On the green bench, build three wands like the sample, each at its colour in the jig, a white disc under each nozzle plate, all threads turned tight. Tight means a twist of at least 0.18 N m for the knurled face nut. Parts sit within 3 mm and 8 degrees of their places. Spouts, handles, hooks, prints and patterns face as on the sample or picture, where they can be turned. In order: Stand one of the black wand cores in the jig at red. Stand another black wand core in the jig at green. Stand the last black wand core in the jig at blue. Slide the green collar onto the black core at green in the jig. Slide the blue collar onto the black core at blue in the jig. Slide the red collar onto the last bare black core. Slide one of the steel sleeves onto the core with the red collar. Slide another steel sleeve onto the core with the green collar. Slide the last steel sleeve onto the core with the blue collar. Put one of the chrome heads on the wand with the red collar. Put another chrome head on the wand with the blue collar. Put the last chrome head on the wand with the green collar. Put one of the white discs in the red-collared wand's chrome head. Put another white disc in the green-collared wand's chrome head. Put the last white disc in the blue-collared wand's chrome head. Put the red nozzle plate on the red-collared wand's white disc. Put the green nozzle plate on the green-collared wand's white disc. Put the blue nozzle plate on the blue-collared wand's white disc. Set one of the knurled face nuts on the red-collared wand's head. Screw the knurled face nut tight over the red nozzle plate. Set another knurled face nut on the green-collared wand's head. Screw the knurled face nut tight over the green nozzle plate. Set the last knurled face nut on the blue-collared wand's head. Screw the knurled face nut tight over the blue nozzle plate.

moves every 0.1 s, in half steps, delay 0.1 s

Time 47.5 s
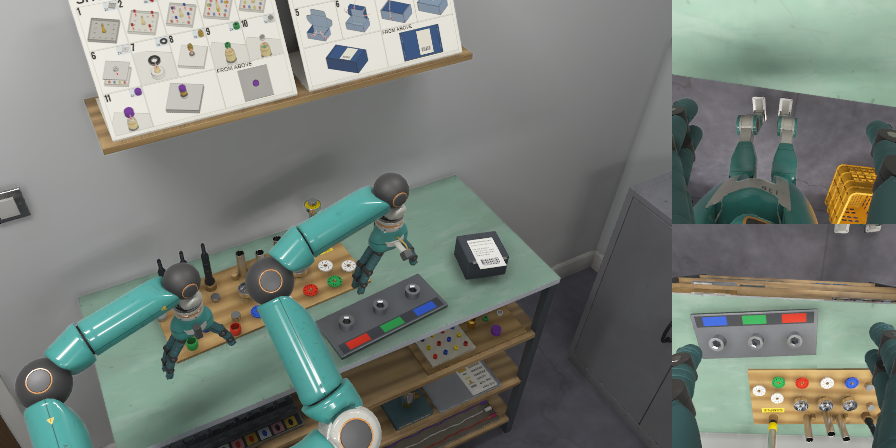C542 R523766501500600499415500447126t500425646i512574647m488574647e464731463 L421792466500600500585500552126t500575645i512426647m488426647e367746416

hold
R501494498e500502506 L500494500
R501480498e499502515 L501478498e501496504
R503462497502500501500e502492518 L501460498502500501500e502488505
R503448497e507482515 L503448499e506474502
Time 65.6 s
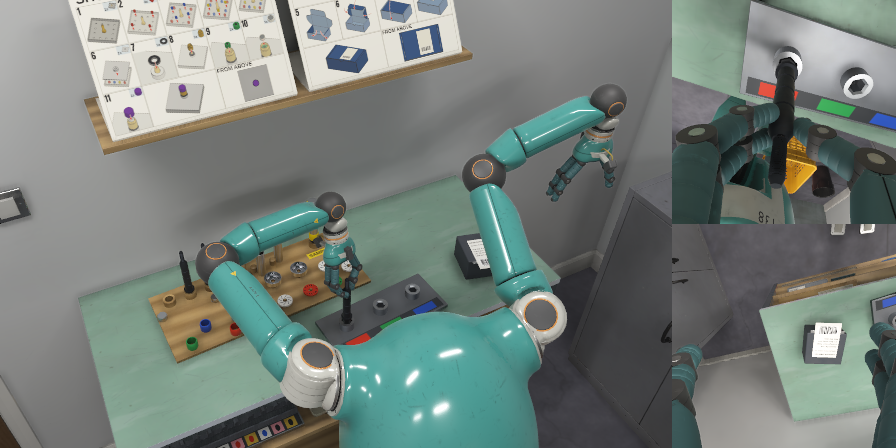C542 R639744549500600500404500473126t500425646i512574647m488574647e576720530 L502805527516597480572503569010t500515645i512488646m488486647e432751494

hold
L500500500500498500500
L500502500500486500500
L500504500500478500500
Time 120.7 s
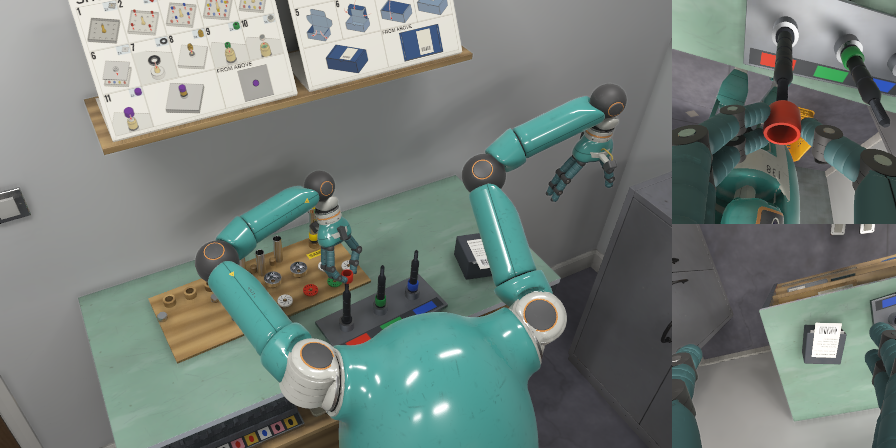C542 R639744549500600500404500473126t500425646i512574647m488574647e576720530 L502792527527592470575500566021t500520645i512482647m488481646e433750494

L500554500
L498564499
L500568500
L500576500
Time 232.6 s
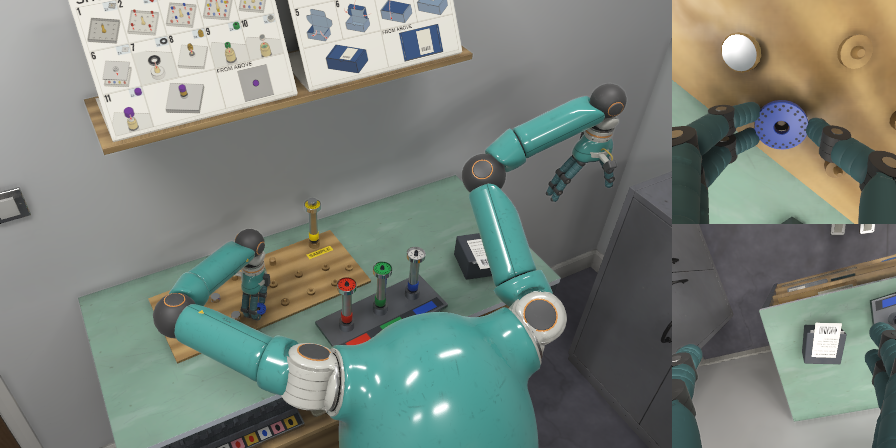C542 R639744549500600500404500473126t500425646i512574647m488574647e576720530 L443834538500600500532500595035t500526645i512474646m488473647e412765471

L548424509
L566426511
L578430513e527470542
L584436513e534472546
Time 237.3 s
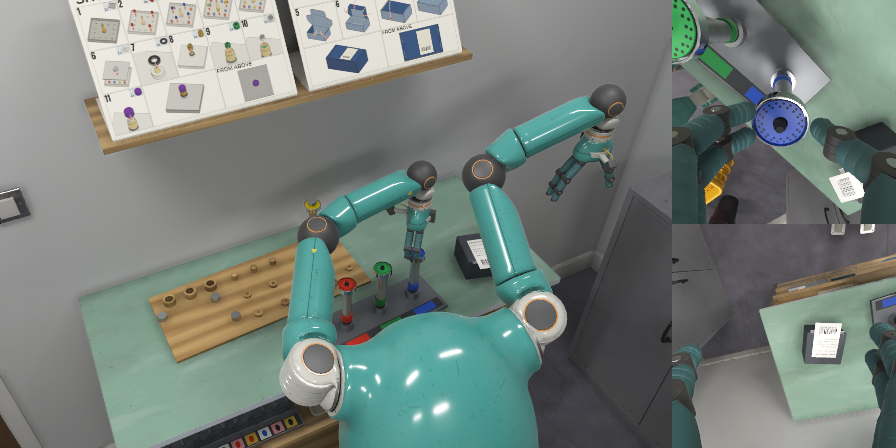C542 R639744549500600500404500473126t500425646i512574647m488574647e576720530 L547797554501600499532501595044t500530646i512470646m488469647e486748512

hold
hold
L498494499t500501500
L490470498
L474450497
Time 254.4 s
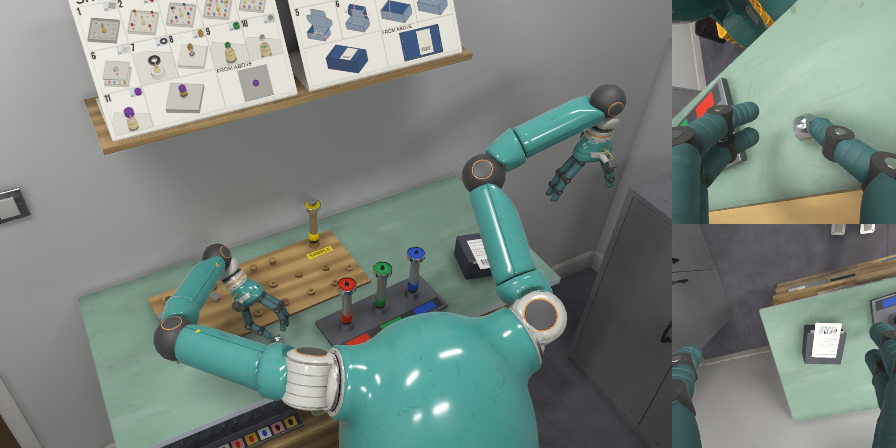C542 R639744549500600500404500473126t500425646i512574647m488574647e576720530 L456831516556573460422562502039t500529646i512473647m488472647e411778466

L504496499535552515500
L504496499535552515500
L504498499537550515500
L505500498537552515500
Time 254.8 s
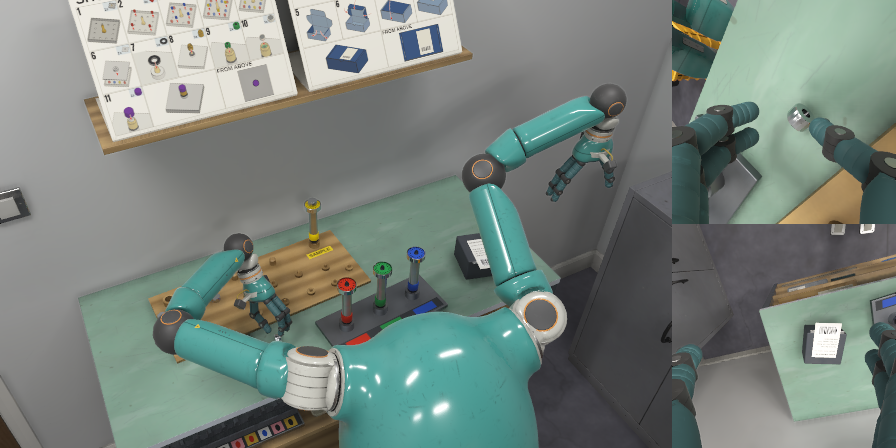C542 R639744549500600500404500473126t500425646i512574647m488574647e576720530 L456831516531588465426546549039t500529646i512473647m488472647e411774467

L505500498535552515500
L505500498535552515500
L505500498535552515500e488480479
L504502495535550515500
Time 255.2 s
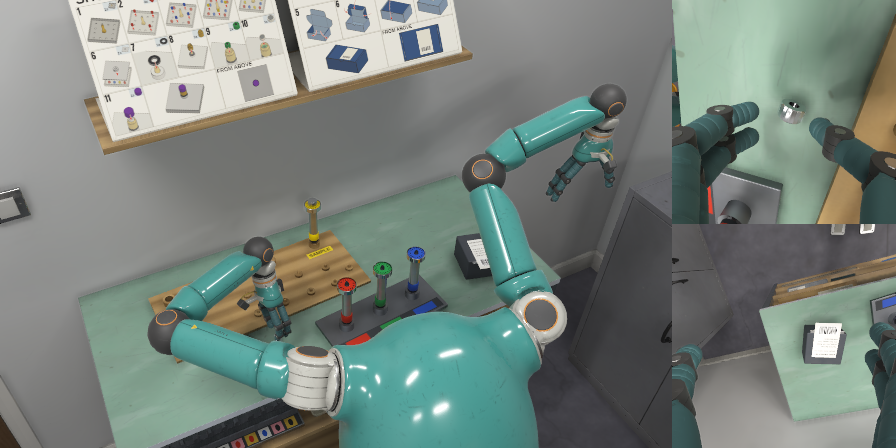C542 R639744549500600500404500473126t500425646i512574647m488574647e576720530 L456831516510598483448520583039t500529646i512473647m488472647e409771464

L504502495531544513500
L501502496519528507500
hold
L500500500502500501500
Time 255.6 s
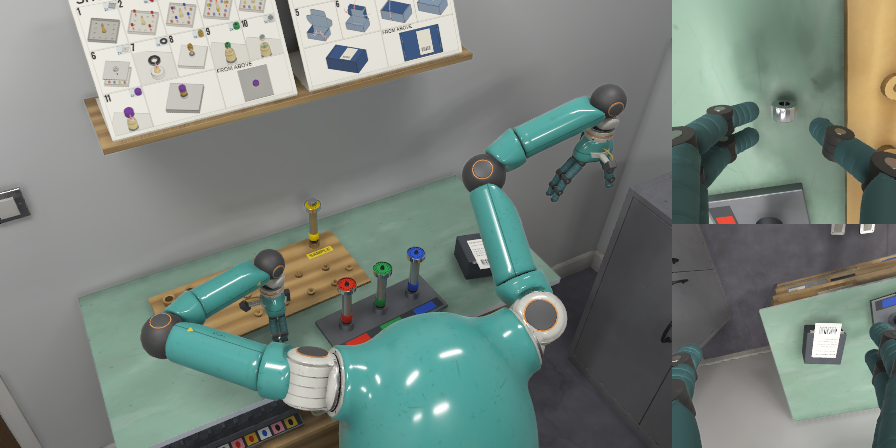C542 R639744549500600500404500473126t500425646i512574647m488574647e576720530 L457831516500600500472500596039t500529646i512473647m488472647e407768460

hold
L500500500
L500502500
L500518500498496499500
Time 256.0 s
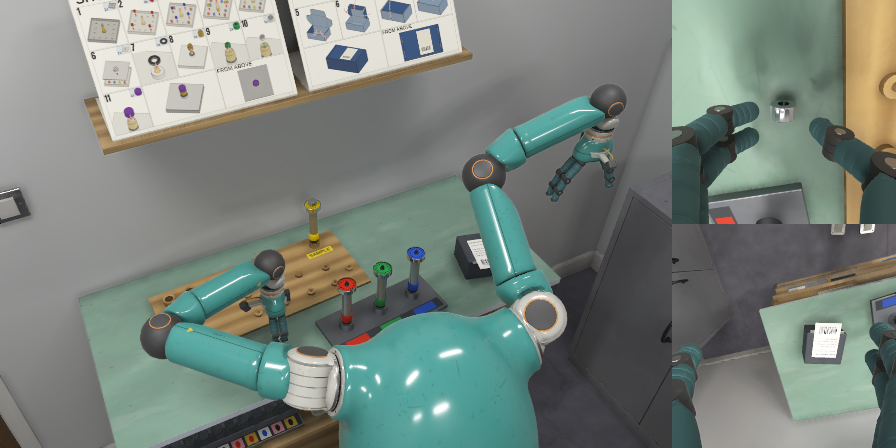C542 R639744549500600500404500473126t500425646i512574647m488574647e576720530 L457831516499600501472499596039t500529646i512473647m488472647e407768460

L499534502498492499500
L499540502
L500534500
L503520499
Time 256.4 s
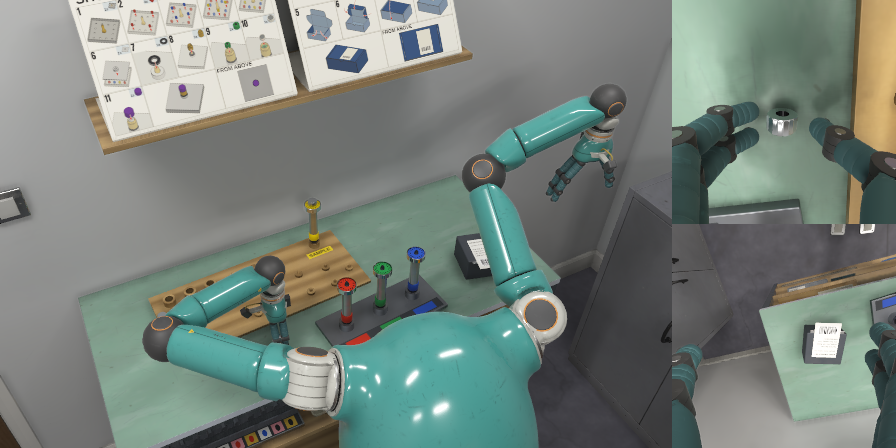C542 R639744549500600500404500473126t500425646i512574647m488574647e576720530 L456838516500600500468500595039t500529646i512473647m488472647e408771460

hold
L500500500
hold
Lt500495500i500504500m500505500
Lt500494500i500505500m500506500
Lt500494500i500505500m500506500
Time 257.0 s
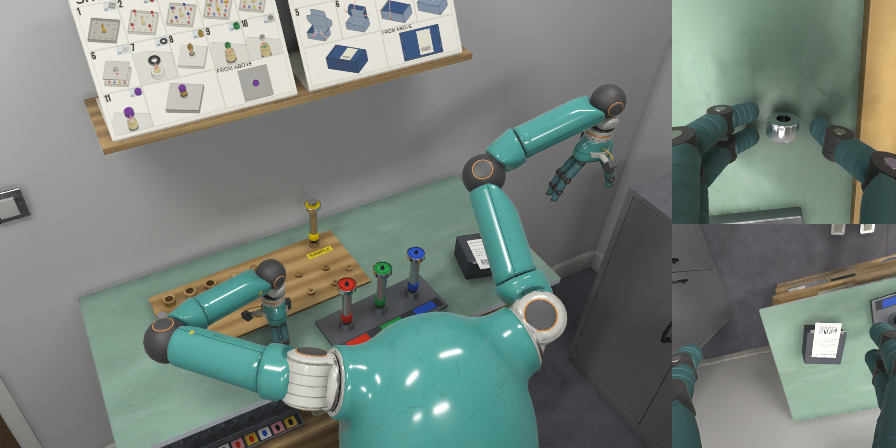C542 R639744549500600500404500473126t500425646i512574647m488574647e576720530 L457840516500600500468500595038t500528646i512473647m488473647e408773460

Lt500494500i500505500m500506500
Lt500494500i500505500m500506500
Lt500494500i500505500m500506500
Lt500499499i500505500m500501499
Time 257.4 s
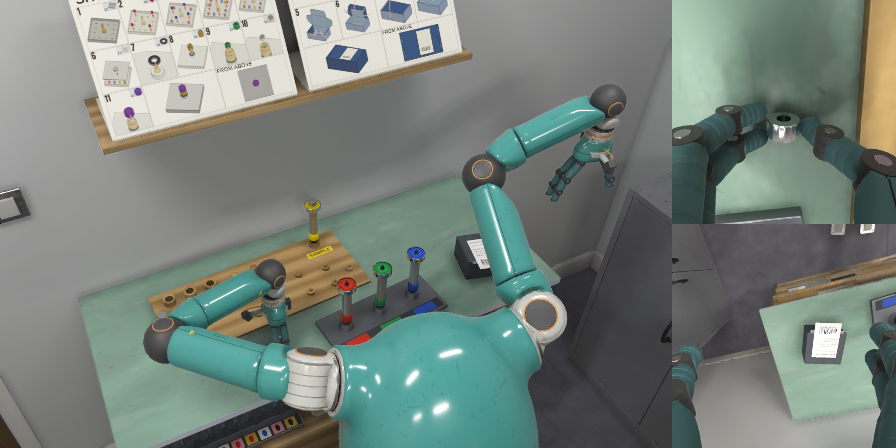C542 R639744549500600500404500473126t500425646i512574647m488574647e576720530 L457840516500600500468500595023t500520646i512480647m488480647e408773460

Li500502500
Lt500494498i500502499m500505498
Lt500489497i500504498m500508498
L500498500501500498500
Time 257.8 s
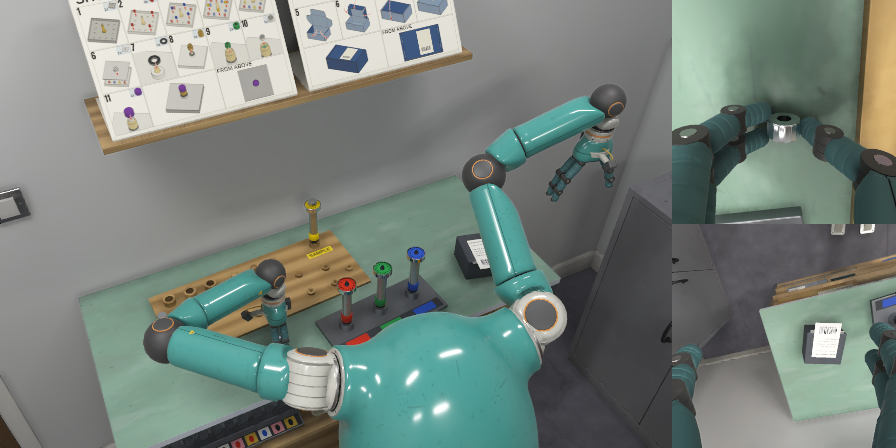C542 R639744549500600500404500473126t500425646i512574647m488574647e576720530 L457840516500600500468500595022t500521646i512482647m488481647e408773460

L500490500501500496500t500492497
L497484501502500490500t500493498i500504499m500509498
L497488501501500479500
L496494499502500471500m500510497
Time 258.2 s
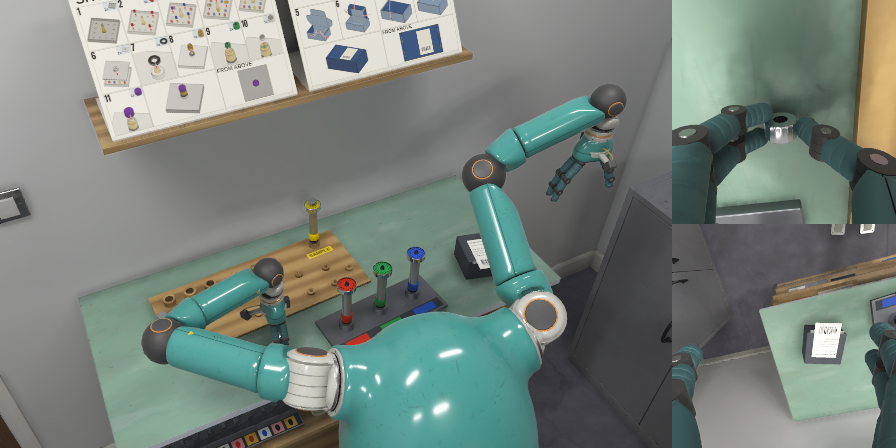C542 R639744549500600500404500473126t500425646i512574647m488574647e576720530 L457838516502600501468500595019t500517645i512483646m488480647e407771459

L494496498501500467500
L494496500501500467500
L496498501503500467500
L496500501504500465500
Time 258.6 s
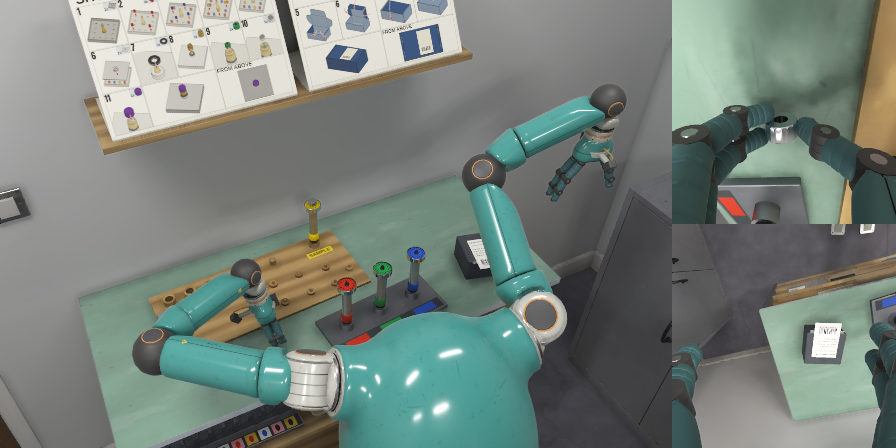C542 R639744549500600500404500473126t500425646i512574647m488574647e576720530 L456837516526596502469507595018t500518646i512484646m488481647e404770450

L494500500502500465500
L494502500501500467500
L496504501501500467500i500501500
L496504499501500467500
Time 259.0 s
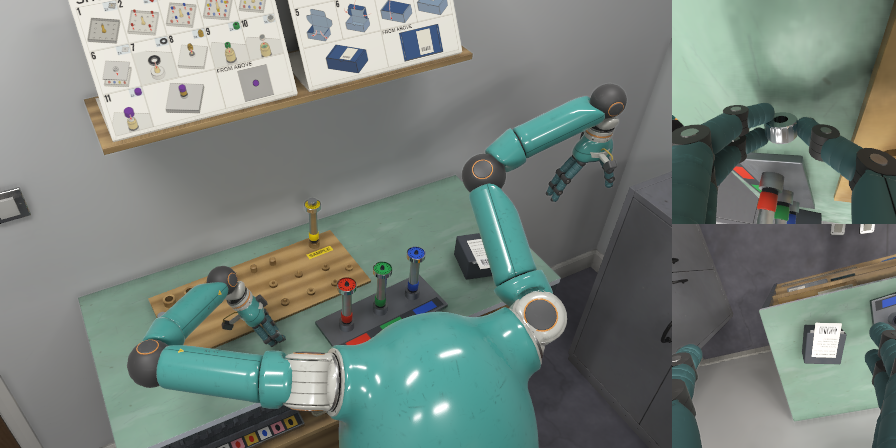C542 R639744549500600500404500473126t500425646i512574647m488574647e576720530 L456836516550587503472513595018t500518646i512485646m488481647e403772444

L496506499501500467500
L496508501503500467500
L498510499502498471500
L498510499502500477500
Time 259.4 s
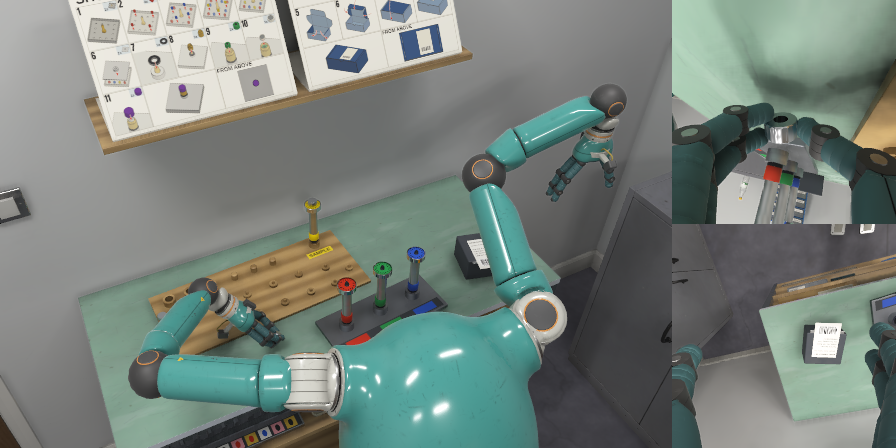C542 R639744549500600500404500473126t500425646i512574647m488574647e576720530 L455837516570571504476518595018t500518646i512484646m488481647e404778442

L500506500501500485500
hold
hold
hold
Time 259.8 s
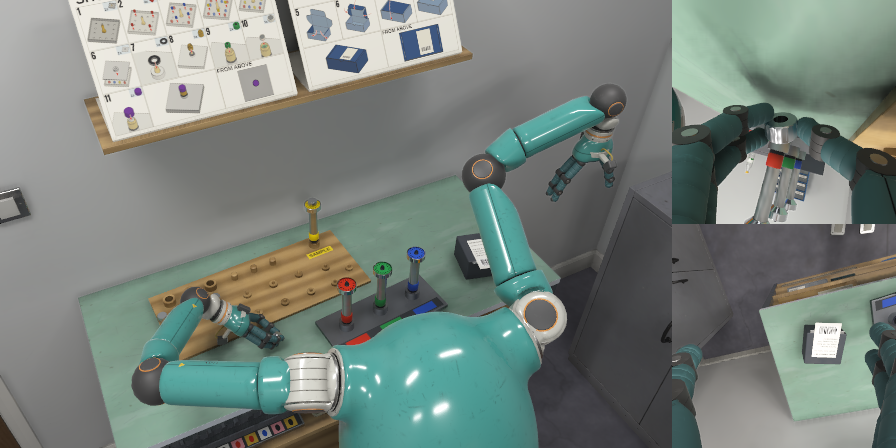C542 R639744549500600500404500473126t500425646i512574647m488574647e576720530 L455838516578562505478520595018t500518646i512484646m488481647e404782441

L498504499501500498500
L498508499500500494500
L498510499501500492500
L498508499
L500506500501500498500
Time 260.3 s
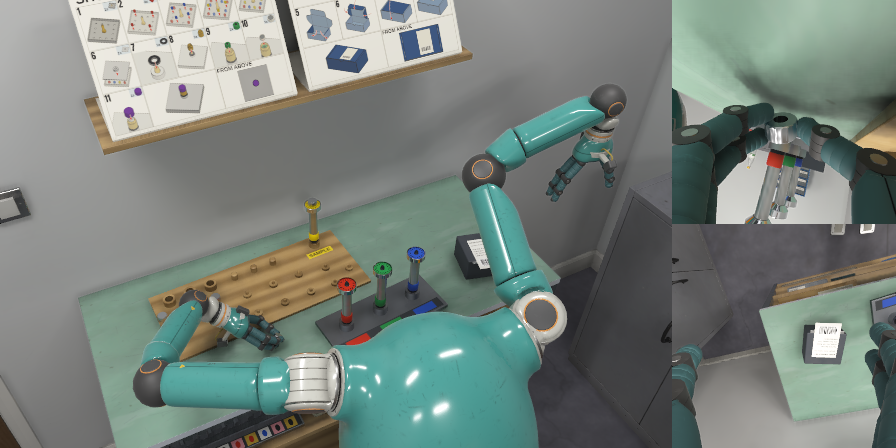C542 R639744549500600500404500473126t500425646i512574647m488574647e576720530 L455839516580559505479521595018t500518646i512484646m488481647e405783441

hold
L500502500
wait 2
Lt500496499i500501500m500505499
Lt500499500i500500501m500501500
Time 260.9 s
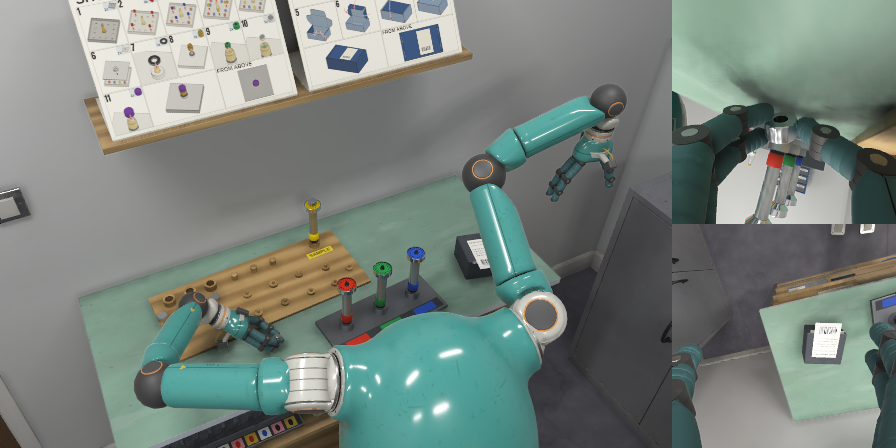C542 R639744549500600500404500473126t500425646i512574647m488574647e576720530 L455840516581559505479520596018t500518646i512484646m488481647e405784441

Lt500502500i500498500m500498500
Lt500503500i500497500m500497500
Lt500504500i500495500m500496500
Lt500509499i500491500m500493499
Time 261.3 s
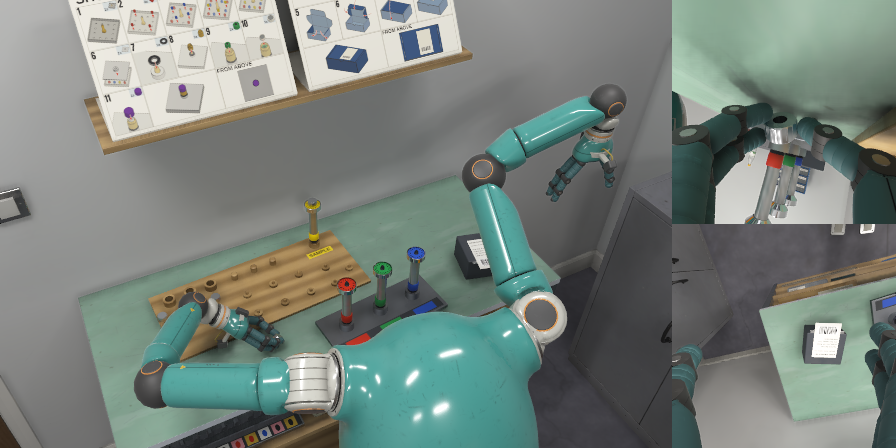C542 R639744549500600500404500473126t500425646i512574647m488574647e576720530 L455840516581559505479521596021t500519646i512483646m488479648e405784441

Lt500512499i500491500
Lt500512500
Lt500510501
Lt500508501i500498500
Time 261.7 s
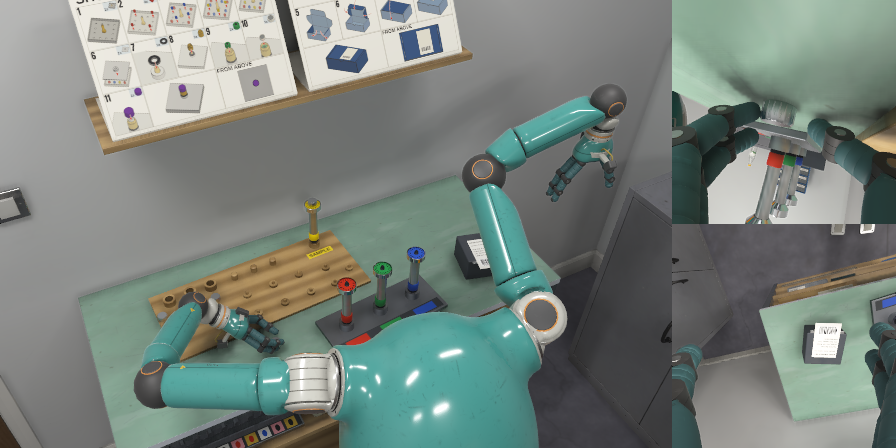C542 R639744549500600500404500473126t500425646i512574647m488574647e576720530 L455840516581559505479520596038t500528644i512474646m488472647e405784441

hold
Lt500506501
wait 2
L500492500t500499501i500503500m500504500
L500480500499500502500t500497501e496480501
L499474502499502508500
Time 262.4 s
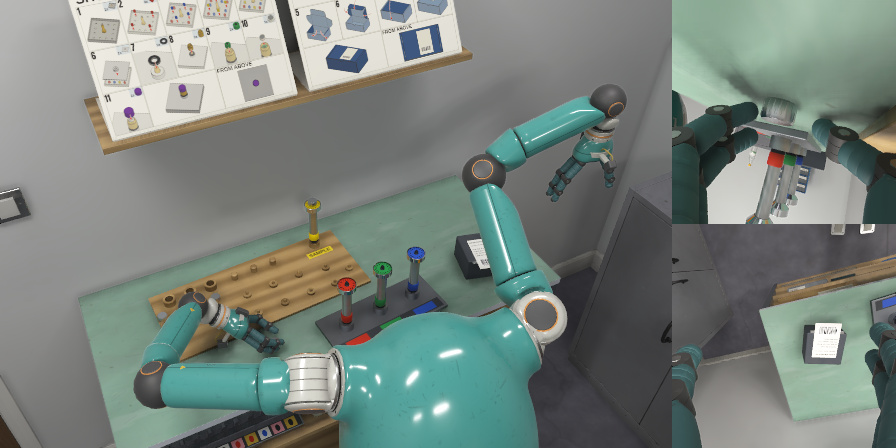C542 R639744549500600500404500473126t500425646i512574647m488574647e576720530 L455839516581559506479520596042t500532645i512473646m488472647e405784441

L502478501500502519500t500495500
L503484499499504532500t500497499i500502500m500503499
L503486499500506542500t500498500i500501500m500501500
L503488499498506546500t500497500i500502500m500503500
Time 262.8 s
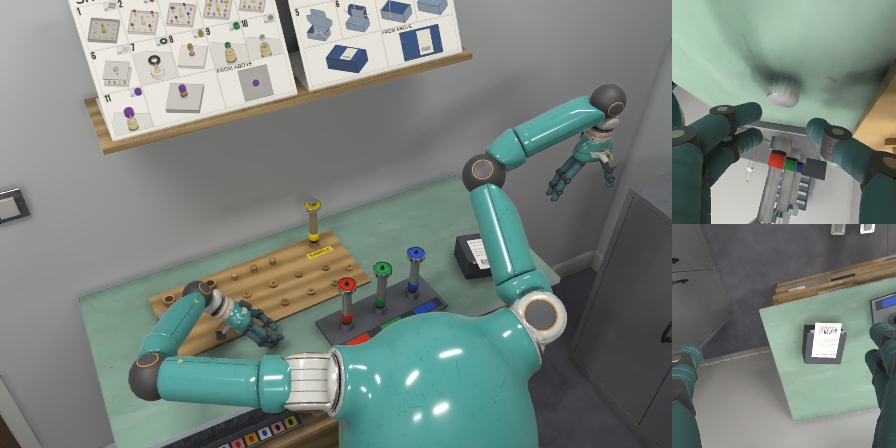C542 R639744549500600500404500473126t500425646i512574647m488574647e576720530 L455835516574567505478518596034t500527645i512475646m488475647e403776442

L503488497498506546500t500500501i500500501m500499500
L503488497501506545500m500499500
L503488497501506545500t500501500i500499500
L503490497500504547500
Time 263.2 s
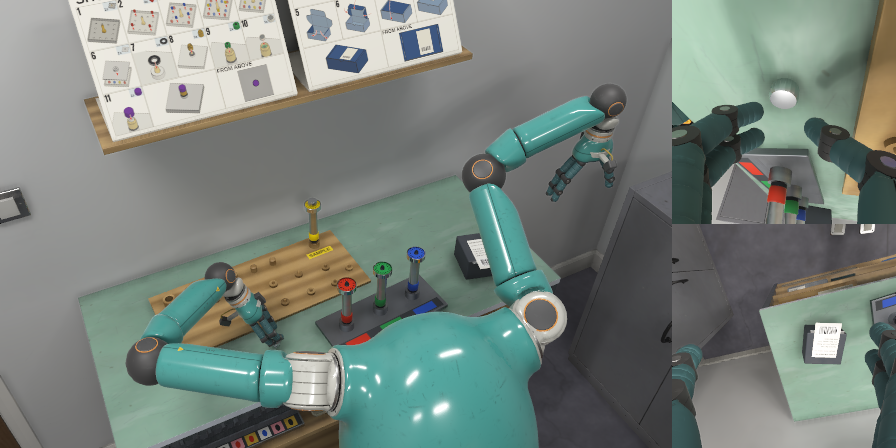C542 R639744549500600500404500473126t500425646i512574647m488574647e576720530 L455833515548588501477511597031t500525646i512476647m488477646e403769445

L505494498498504546500
L507498498499506544500
L504498499500506540500
L503498499499502525500
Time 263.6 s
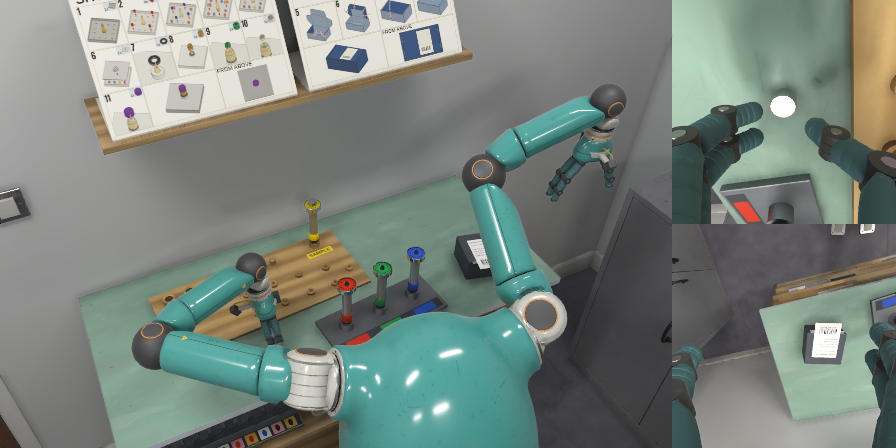C542 R639744549500600500404500473126t500425646i512574647m488574647e576720530 L455832515511599500479502598032t500525645i512476646m488476646e405767454

hold
L500502500
hold
hold
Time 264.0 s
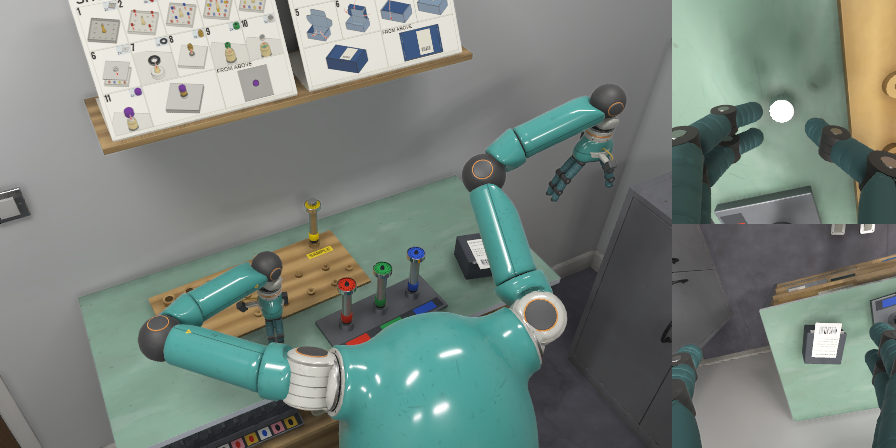C542 R639744549500600500404500473126t500425646i512574647m488574647e576720530 L455832515500600500479499598032t500525645i512476646m488476646e406768458

hold
L500516500
L500534500
L500540500
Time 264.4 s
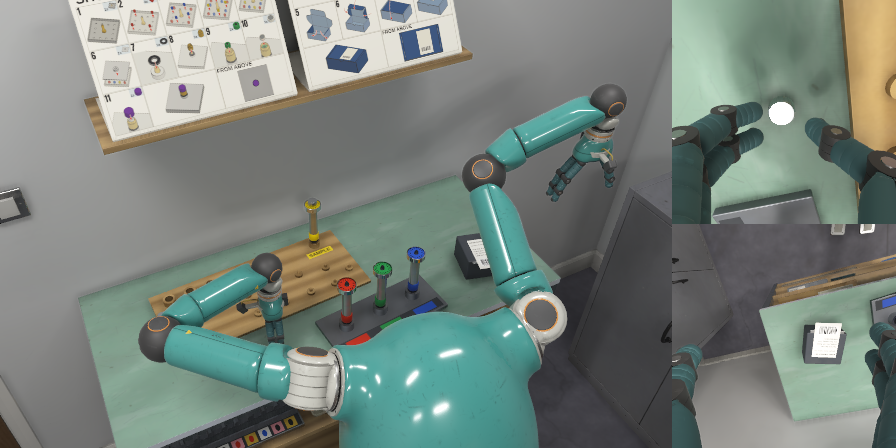C542 R639744549500600500404500473126t500425646i512574647m488574647e576720530 L455834515500600500479500598032t500525645i512476646m488476646e407769458

L500534500
L500520500
L500508500
hold
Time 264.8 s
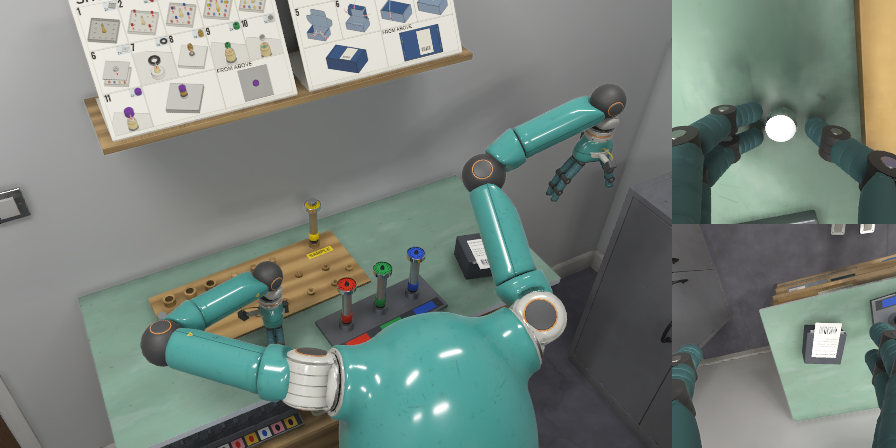C542 R639744549500600500404500473126t500425646i512574647m488574647e576720530 L455840515500600500479500598032t500525645i512476646m488476646e407772458

hold
Lt500496500i500504500m500504500
Lt500495500m500505500
Lt500495500i500505500
Lt500495500i500505500m500505500
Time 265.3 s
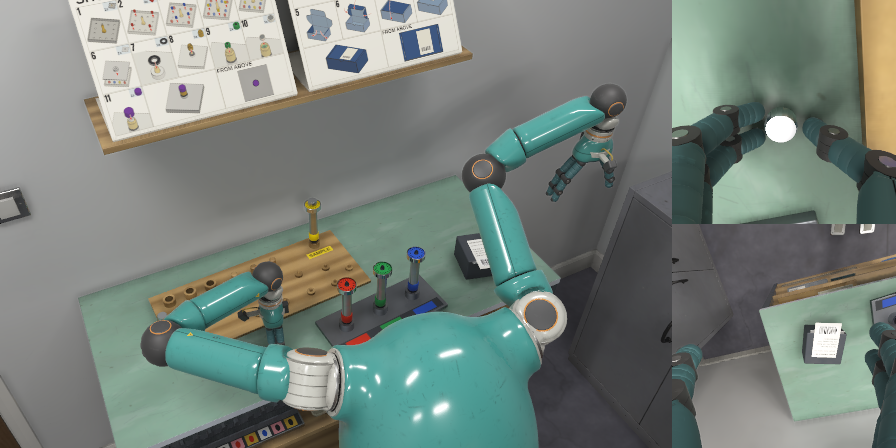C542 R639744549500600500404500473126t500425646i512574647m488574647e576720530 L455840515500600500479500598027t500522645i512478646m488479646e407772458

Lt500495500i500504500m500505500
Lt500495500i500505500m500505500
Lt500501500i500505500m500499500
Lt500494498i500503499m500505498
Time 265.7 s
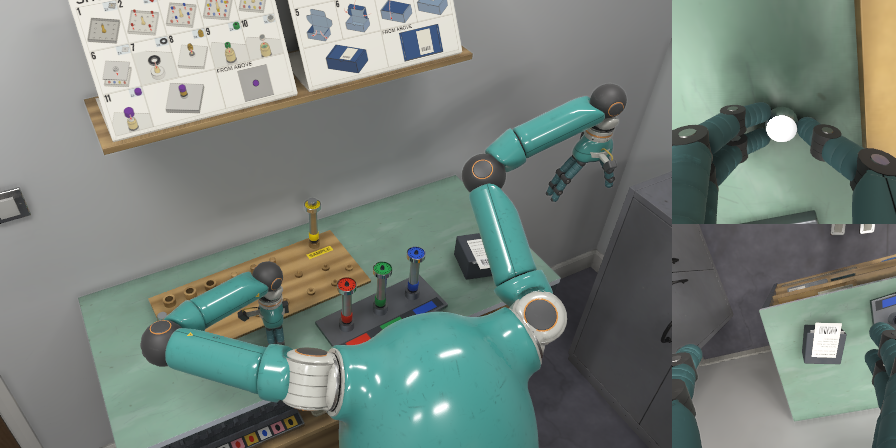C542 R639744549500600500404500473126t500425646i512574647m488574647e576720530 L455840515500600500479500598019t500519646i512482647m488482647e407772458

Lt500488495i500507497m500509496
Li500506497m500509497
L500498500
L502484501i500507498
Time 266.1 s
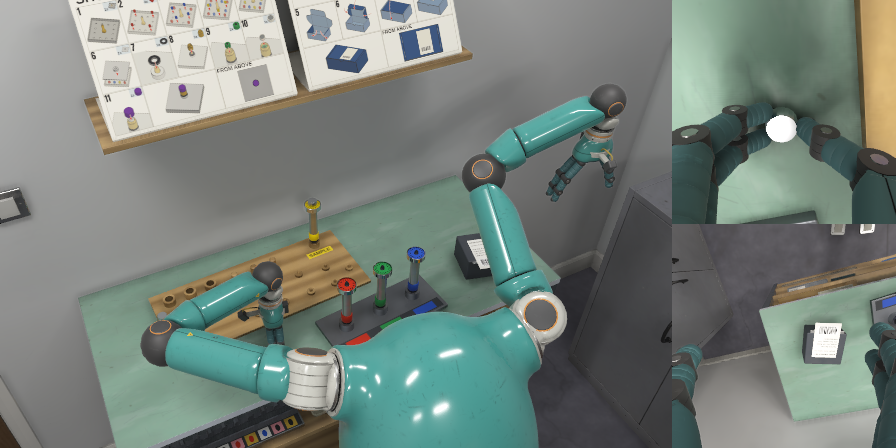C542 R639744549500600500404500473126t500425646i512574647m488574647e576720530 L455840515500600500479500598017t500518645i512483646m488483646e407772458

L502466501
L506444502
L511426504500498500500
L521414506500484500500e505460517
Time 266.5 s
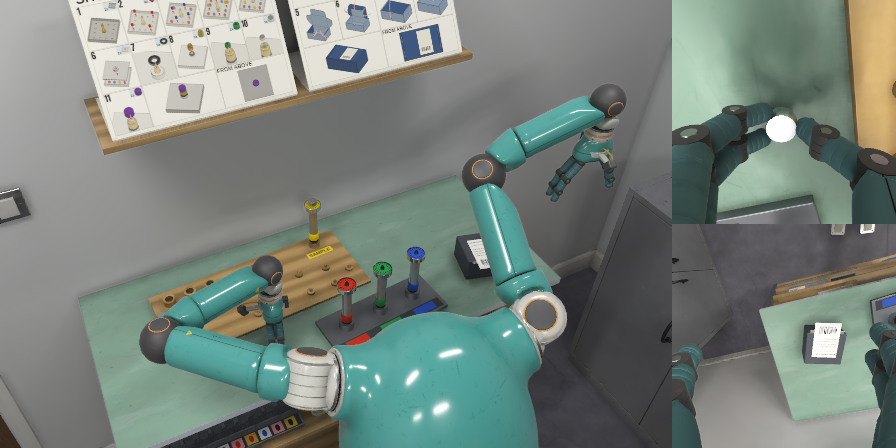C542 R639744549500600500404500473126t500425646i512574647m488574647e576720530 L455835515500600500479500598017t500517645i512483646m488483646e407769458

L531410509500466500500
L543414511500454500500
L554418515500446500500
L562424518498442499500t500489496i500508497m500509497
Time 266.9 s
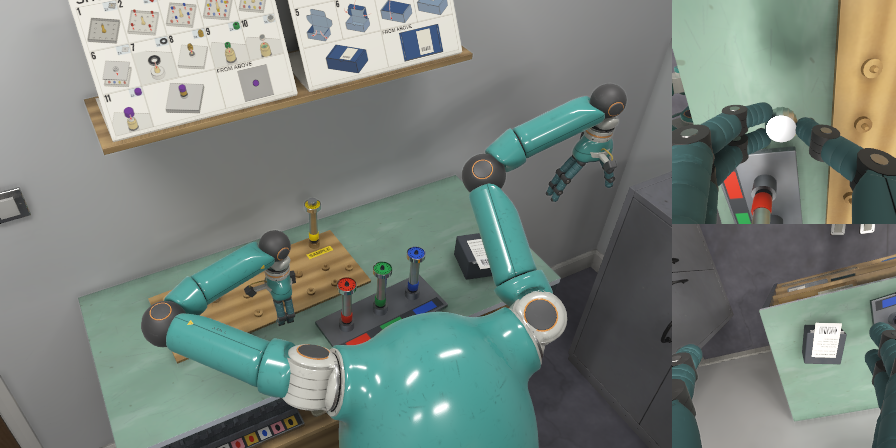C542 R639744549500600500404500473126t500425646i512574647m488574647e576720530 L462814516500600501459499591017t500517645i512483646m488483646e409762464

L564430517498438499500t500487496i500509497m500511497
L568438518500436500500t500486494i500510496m500512496
L570446519500436500500t500485494i500511496
L570456519500436500500e547456553
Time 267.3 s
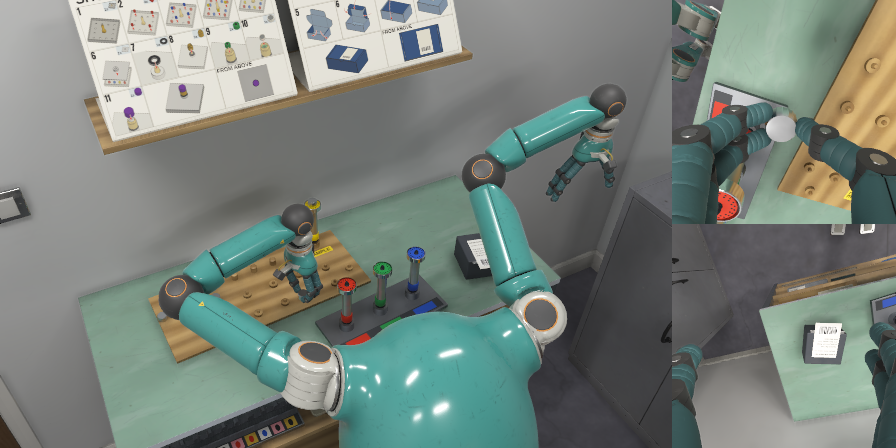C542 R639744549500600500404500473126t500425646i512574647m488574647e576720530 L476798520500600501423499563017t500517645i512483646m488483647e417756478

L570464519500436500500e548446545
L572472519501436498500e550454544
L570484519501440498500e551464542
L556504516501456498500e540472529
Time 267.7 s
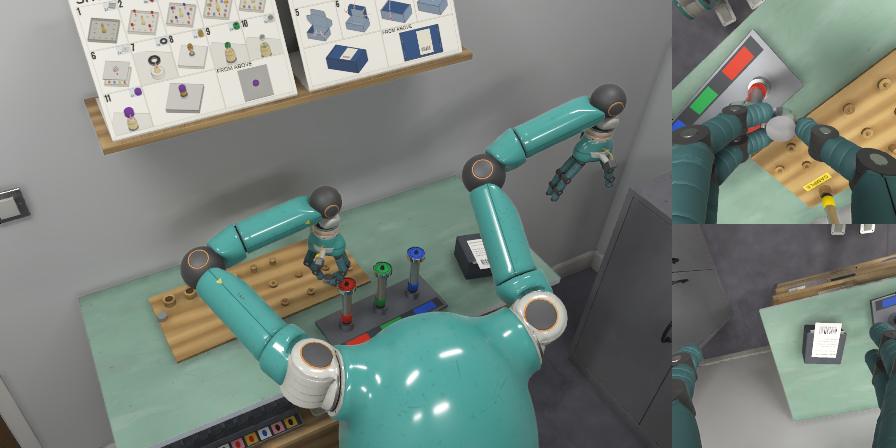C542 R639744549500600500404500473126t500425646i512574647m488574647e576720530 L492790524500600501402500521017t500517645i512483646m488483647e428746489

L538518512500474500500t500488495i500509496m500511496e529486521
L521518506500488500500t500490496i500507497m500509497
hold
hold
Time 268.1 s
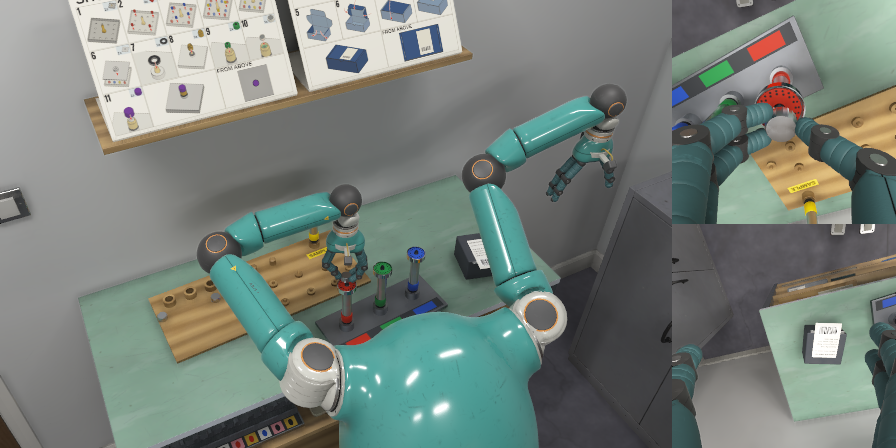C542 R639744549500600499404500473126t500425646i512574647m488574647e576720530 L501793526500600500400500498017t500517645i512483646m488483647e434743494

L498500499501500498500
hold
hold
L503504499502500501500
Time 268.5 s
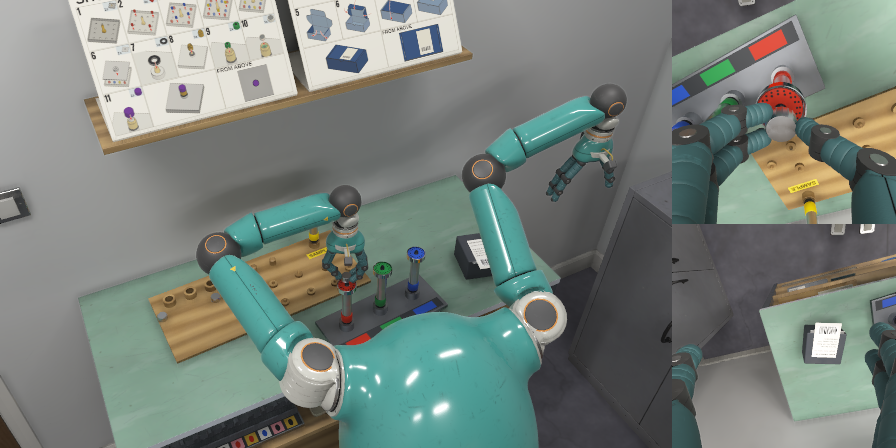C542 R639744549500600500404500473126t500425646i512574647m488574647e576720530 L501793526500600501400500497017t500517645i512483646m488483647e434743494

L503506499504500501500
L501508498
L501508498
L500510500
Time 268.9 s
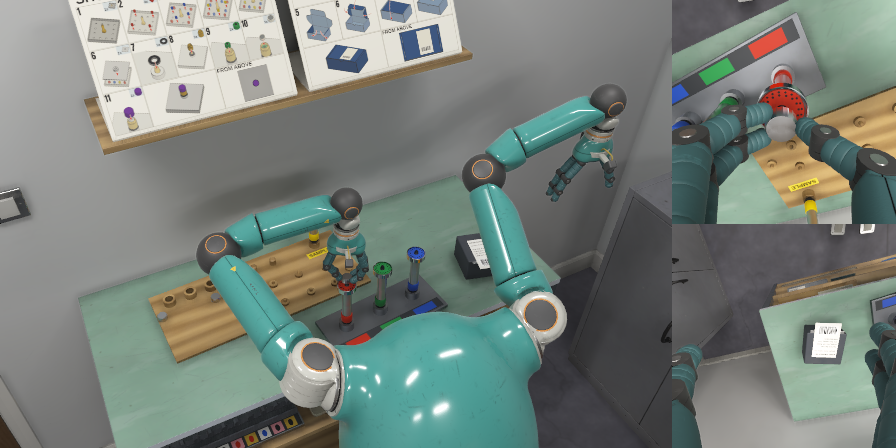C542 R639744549500600500404500473126t500425646i512574647m488574647e576720530 L501793526500600502400500498017t500517645i512483646m488483647e434744494

L500510500
L500508500
L500508500
L500500500t500488496i500509498m500510497
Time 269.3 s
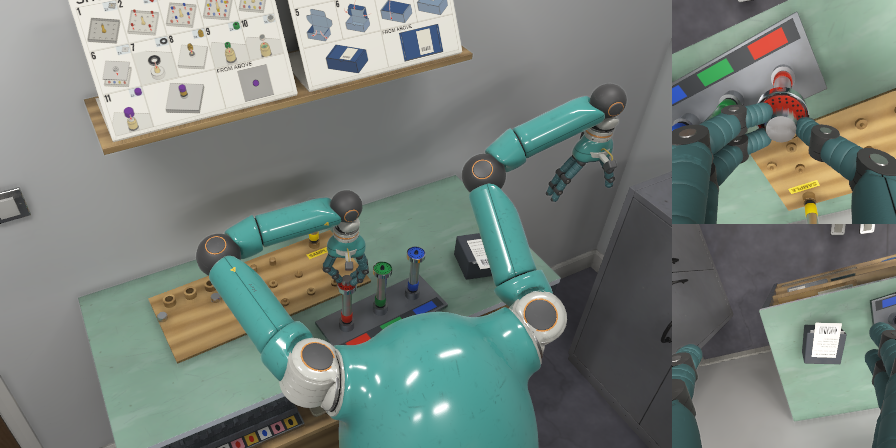C542 R639744549500600500404500473126t500425646i512574647m488574647e576720530 L501795526500600502400500497017t500517645i512483646m488483647e434744494

Li500508498
hold
Li500509497
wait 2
L500500500500542500500t500490496i500508498m500509497
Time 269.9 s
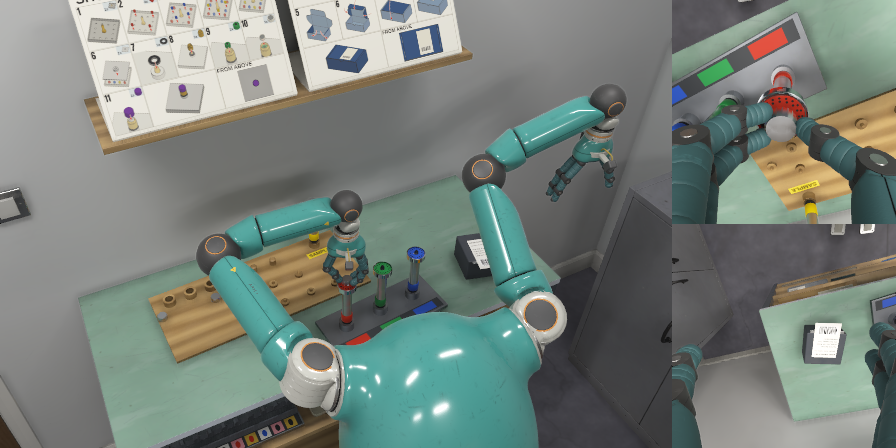C542 R639744549500600500404500473126t500425646i512574647m488574647e576720530 L501795526500600502400500497017t500517645i512483646m488483647e434744494

L500502500501586503500t500489495i500509497m500511496
L499502502501602503500t500490496i500508497m500509497
L499502502499604502500t500489496m500510497
L499502502499604502500t500488495i500509497m500511496
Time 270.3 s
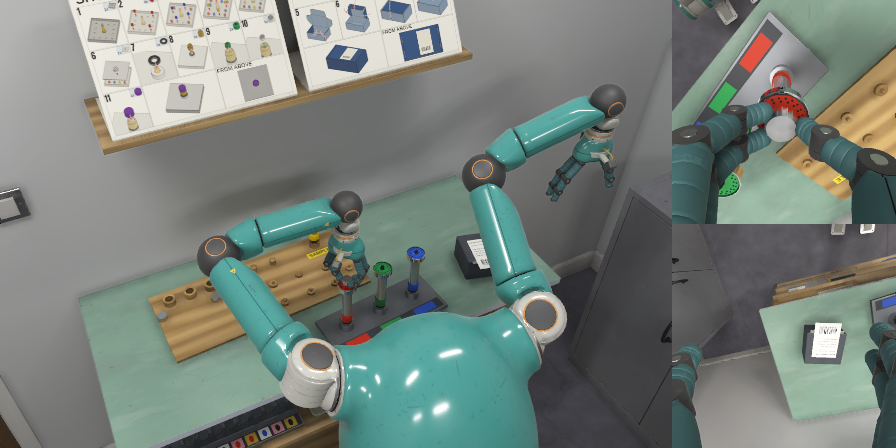C542 R639744549500600500404500473126t500425646i512574647m488574647e576720530 L501795526500600503411498546017t500517645i512483646m488483647e434747494

L500502500499602502500t500486495i500510497m500512496
L500502500501602503500t500485494i500511496
L500502500501604503500
L502502501499606502500t500486494
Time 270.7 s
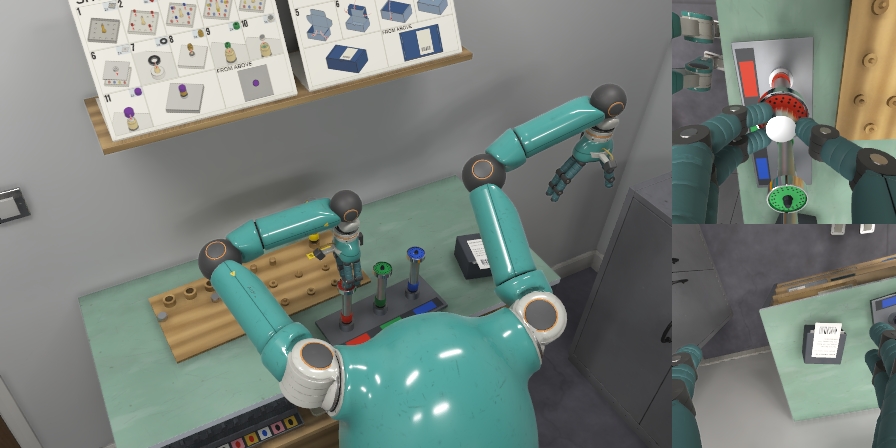C542 R639744549500600500404500473126t500425646i512574647m488574647e576720530 L501795527500600503468497595017t500517645i512483646m488483646e434750495

L502502501499604504500
L500502500501602504500
L500502500501604503500e500506500
L500502500499604502500e498498499
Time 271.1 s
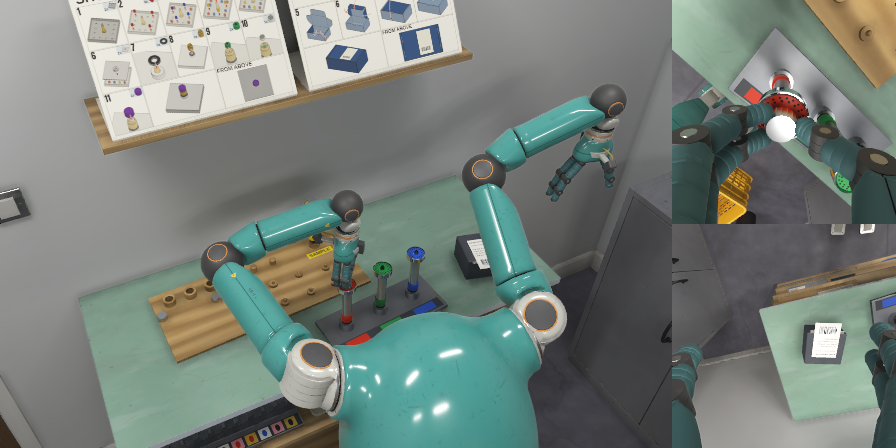C542 R639744549500600500404500473126t500425646i512574647m488574647e576720530 L502795527500600503544498590016t500517645i512484646m488483646e435753496

L500502500499602502500e499484497
L500502500499604502500t500487495i500510497
L500502500501604503500t500486494i500511496
L500502500499604502500t500488496i500509497m500511496
